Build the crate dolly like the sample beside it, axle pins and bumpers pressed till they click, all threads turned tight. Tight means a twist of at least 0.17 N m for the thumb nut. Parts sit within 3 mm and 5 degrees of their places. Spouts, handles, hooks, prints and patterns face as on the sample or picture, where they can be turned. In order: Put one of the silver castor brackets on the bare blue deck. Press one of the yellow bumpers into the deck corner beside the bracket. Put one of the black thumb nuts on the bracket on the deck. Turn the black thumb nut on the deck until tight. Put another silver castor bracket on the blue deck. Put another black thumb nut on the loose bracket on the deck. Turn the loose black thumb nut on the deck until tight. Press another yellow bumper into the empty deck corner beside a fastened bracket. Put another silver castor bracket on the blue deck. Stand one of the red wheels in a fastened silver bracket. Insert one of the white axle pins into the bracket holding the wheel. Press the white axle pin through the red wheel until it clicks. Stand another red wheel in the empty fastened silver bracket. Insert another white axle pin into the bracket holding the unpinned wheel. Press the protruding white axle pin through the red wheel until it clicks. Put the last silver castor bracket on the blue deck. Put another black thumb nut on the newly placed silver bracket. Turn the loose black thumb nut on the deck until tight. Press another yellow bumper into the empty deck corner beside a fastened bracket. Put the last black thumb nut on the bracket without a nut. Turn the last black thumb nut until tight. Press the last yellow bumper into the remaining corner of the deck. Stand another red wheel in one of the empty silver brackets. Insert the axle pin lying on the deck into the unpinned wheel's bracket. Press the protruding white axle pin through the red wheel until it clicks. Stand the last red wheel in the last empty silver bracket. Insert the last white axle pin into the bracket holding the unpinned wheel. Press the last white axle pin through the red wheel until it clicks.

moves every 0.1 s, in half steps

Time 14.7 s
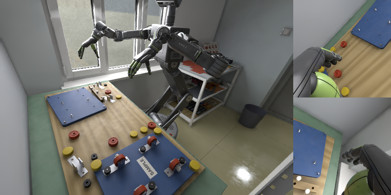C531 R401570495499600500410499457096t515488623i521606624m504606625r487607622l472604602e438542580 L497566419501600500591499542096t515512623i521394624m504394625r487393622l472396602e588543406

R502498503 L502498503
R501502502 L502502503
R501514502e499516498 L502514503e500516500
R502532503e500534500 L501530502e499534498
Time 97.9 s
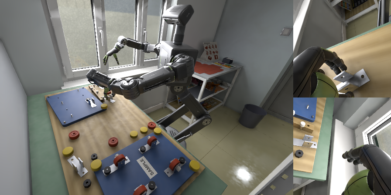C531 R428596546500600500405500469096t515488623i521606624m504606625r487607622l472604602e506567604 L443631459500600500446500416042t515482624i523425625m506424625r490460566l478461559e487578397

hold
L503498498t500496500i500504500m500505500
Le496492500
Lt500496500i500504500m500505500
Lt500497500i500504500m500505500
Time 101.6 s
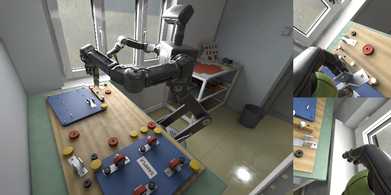C531 R428596546500600500405500469096t515488623i521606624m504606625r487607622l472604602e506567604 L427592444500600499534499406024t515474624i524435625m505435625r490458556l478458551e493558379

L479486478499464503500e509482485
Re500502500 L479492478500464500500
L481494477500462500500
L479494478501462502500
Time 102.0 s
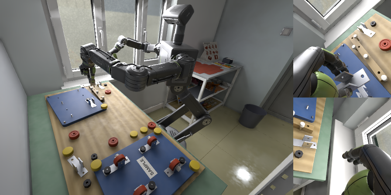C531 R428596546500600500405500469096t515488623i521606624m504606625r487607622l472604602e506567604 L423590440500600499556499417024t515474624i524435625m505435625r490458556l478458551e495554376

L481500477500464500500
L479496478500464500500
L479496478500464500500
L479496478499464503500
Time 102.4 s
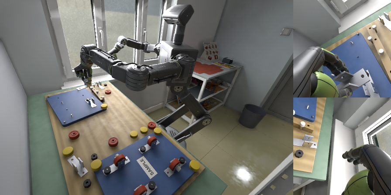C531 R428596546500600500405500469096t515488623i521606624m504606625r487607622l472604602e506567604 L417591434501600499578499438024t515474624i524435625m505435625r490458556l478458551e496553375

L479496478499462503500t505466486i497517494r500499499
L482496478500462500500
L482496478500464500500
L479496478500464500500
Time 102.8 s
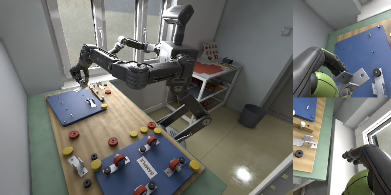C531 R428596546500600500405500469096t515488623i521606624m504606625r487607622l472604602e506567604 L412590429500600499593499462024t516474624i522435625m505436625r490457556l478458551e496551375

L479498478500464500500
L480502479501464502500
L480508479499462503500
L481514477498462501500
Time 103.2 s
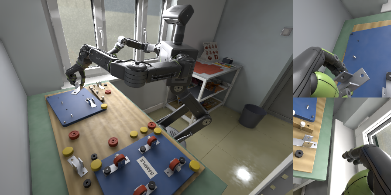C531 R428596546500600500405500469096t515488623i521606624m504606625r487607622l472604602e506567604 L407592425500600499599500490023t516474624i522435625m505436625r490457556l478458551e494550377

L481522477500464500500
L479528478500464500500
L479534478500464500500t502466486m500516493
L480536479500464500500e486510523
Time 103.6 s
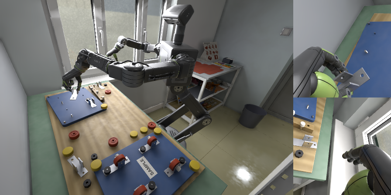C531 R428596546500600500405500469096t515488623i521606624m504606625r487607622l472604602e506567604 L402599420501600499599500517024t516474624i522435625m506436625r490457556l478458551e491552381

L481538477500462500500e483508527
L481538477498462501500
L481538477498464501500
L479536478501464502500
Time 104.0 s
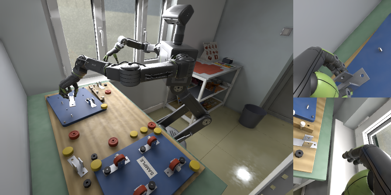C531 R428596546500600500405500469096t515488623i521606624m504606625r487607622l472604602e506567604 L397608415500600499590500544024t516474624i522435625m506436625r490457556l478458551e488555387

L480538479501464502500
L483534480500466500500
L486530481500470500500
L488522484498476501500t501466486
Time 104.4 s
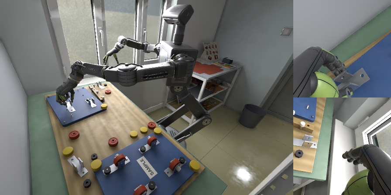C531 R428596546500600500405500469096t515488623i521606624m504606625r487607622l472604602e506567604 L393616411500600500577500564024t516474624i522435625m506436625r490457556l478458551e484559396

L491516489498482501500
L496510493500488500500
hold
L503496498
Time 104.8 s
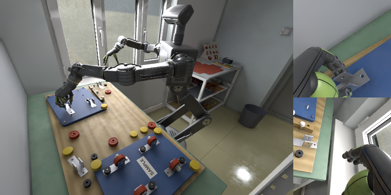C531 R428596546500600500405500469096t515488623i521606624m504606625r487607622l472604602e506567604 L392618410501600499572500570024t515473624i522435625m506435625r490457556l478458551e482561400

hold
hold
L501500497501502497500
L499504498501504494500
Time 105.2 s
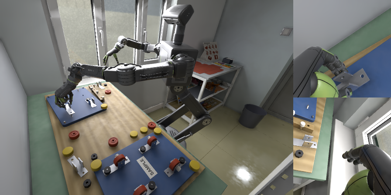C531 R428596546500600500405500469096t515488623i521606624m504606625r487607622l472604602e506567604 L392618410501600499572499569024t515473624i522435625m506435626r490457556l478458551e482561401

L500508500501504494500
L500508500501504497500
L502508499
L503508498
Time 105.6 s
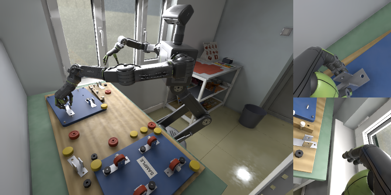C531 R428596546500600500405500469096t515488623i521606624m504606625r487607622l472604602e506567604 L392621410504600500574497567024t515473624i522435625m506435626r490457556l478458551e482562403

L503510498
L503510498
L502512499
L502514499
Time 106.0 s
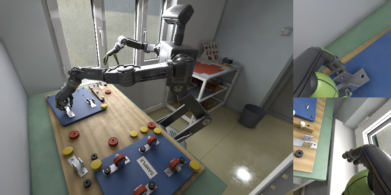C531 R428596546500600500405500469096t515488623i521606624m504606625r487607622l472604602e506567604 L392624410504600500574497567024t515473624i522435625m506435626r490457556l478458551e482564403

L502512499
L503508498
hold
hold
hold
